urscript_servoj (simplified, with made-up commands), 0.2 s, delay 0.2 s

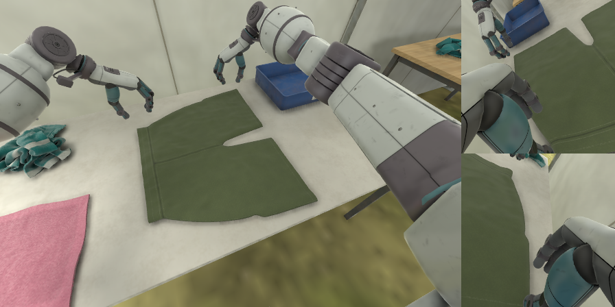R joints 108 27 -63 32 102 -81 -77, 966 -298 79, 0 0 -100, 24 97 0, 47, tips 22 25 153, 29 91 154, 6 94 154. L joints 100 36 -62 80 95 -72 -42, 833 104 113, 0 -1 -100, -20 98 -1, 57, tips 21 -18 154, 30 -96 155, 6 -96 155. Torso joints 391. Base. Head -20 52. Camera 222 -26 535, 58 -21 -78, -34 -94 0
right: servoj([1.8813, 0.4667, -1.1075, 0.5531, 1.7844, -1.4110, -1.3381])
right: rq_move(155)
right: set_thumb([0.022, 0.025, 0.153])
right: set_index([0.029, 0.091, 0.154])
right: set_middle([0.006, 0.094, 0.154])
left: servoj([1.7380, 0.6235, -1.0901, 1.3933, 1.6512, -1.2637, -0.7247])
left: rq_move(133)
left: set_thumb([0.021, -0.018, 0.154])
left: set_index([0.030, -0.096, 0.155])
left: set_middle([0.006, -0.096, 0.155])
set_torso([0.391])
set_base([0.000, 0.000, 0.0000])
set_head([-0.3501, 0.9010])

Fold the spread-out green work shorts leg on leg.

right: servoj([1.8828, 0.4184, -1.1044, 0.4525, 1.7781, -1.4058, -1.3989])
right: rq_move(157)
right: set_index([0.030, 0.091, 0.155])
right: set_middle([0.006, 0.091, 0.154])
left: servoj([1.7019, 0.5921, -1.1121, 1.3124, 1.6385, -1.2251, -0.8069])
left: rq_move(151)
left: set_thumb([0.021, -0.022, 0.154])
left: set_index([0.030, -0.091, 0.155])
left: set_middle([0.006, -0.092, 0.155])
set_base([0.000, 0.000, 0.0002])
